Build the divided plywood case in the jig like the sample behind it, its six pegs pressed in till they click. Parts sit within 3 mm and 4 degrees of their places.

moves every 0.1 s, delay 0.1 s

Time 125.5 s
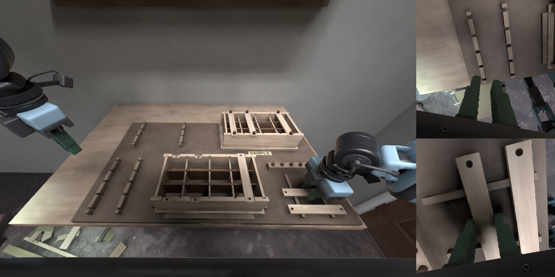C545 R585614302501600500501500400025e644549253 L416566309500600499592500460016e365534257 E500545

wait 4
R500495500
R500488500
R500478499
R499470499
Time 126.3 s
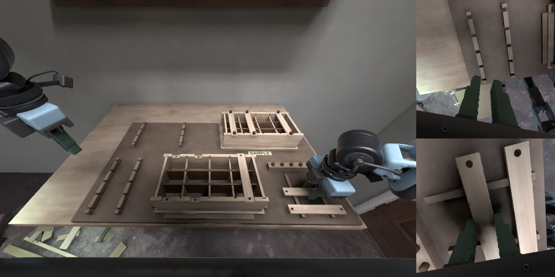C545 R585612302501600500501500400025e644549252 L416566309500600499592500460016e365534257 E500545

R496463500500499500500e500487502
R493459500499497500500
R484464501499492500500
R474474502500487500500
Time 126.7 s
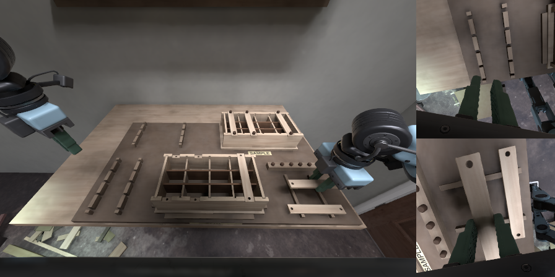C545 R584597302501600500503500400025e643544254 L416566309500600500592500460016e365534257 E500545

R464485503500483500500
R456493503500479500500
R450498505500476500500e472496544
R448501505500475500500e467496544
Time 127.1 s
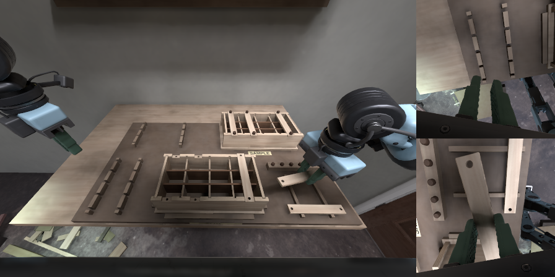C545 R572589303501600500523499403025e636542267 L416566309500600499592500460016e365534257 E500545

R448502504500474500500e463498542
R448501504500474500500
R448502504500475500500
R447501505500475501500
